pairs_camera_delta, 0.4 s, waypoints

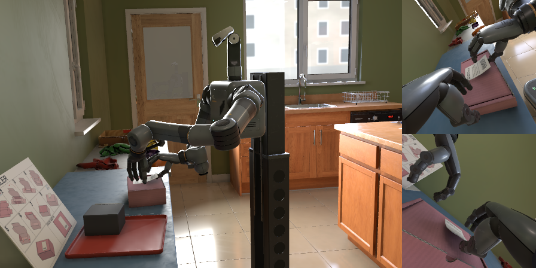R -214 173 1748, -63 75 19, -77 -62 -13, 32, tips 17 22 124, 26 70 125, 6 70 124, -15 70 121. L -244 184 1603, 11 98 19, 45 12 -89, 49, tips 17 -14 123, 27 -79 125, 6 -79 125, -15 -79 121. Base. Camera 1351, -4 -99 -16

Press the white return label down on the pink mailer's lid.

R: position x=+0 y=+0 z=+0 rotation rx=+0.0 ry=+0.0 rz=-0.1 grip=+1 thumb thumb_x=+1 thumb_y=-1 thumb_z=+0 index index_x=+0 index_y=+0 index_z=+0 middle middle_x=+0 middle_y=-1 middle_z=+0 ring ring_x=+0 ring_y=+0 ring_z=+0 | L: position x=-6 y=-3 z=+31 grip=+1 thumb thumb_x=+0 thumb_y=+0 thumb_z=+0 index index_x=+0 index_y=+1 index_z=+0 middle middle_x=+0 middle_y=-1 middle_z=+0 ring ring_x=+0 ring_y=+0 ring_z=+0 | base forward=+0 left=+0 turn_left=+0.0
